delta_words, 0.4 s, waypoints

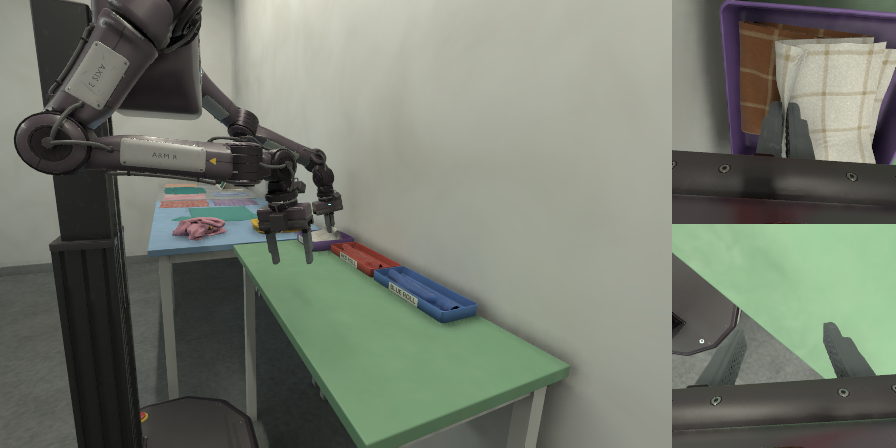R -90 238 741, 16 98 7, 95 -13 -27, 71. L -10 305 1332, 17 98 8, -89 18 -41, 3. Base. Camera 365, 1 21 98, 100 -3 0

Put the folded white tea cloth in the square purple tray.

R right 0 tipaway 0 L right 4 away 2 tipaway 1 tipright 1 open 2 B500500500
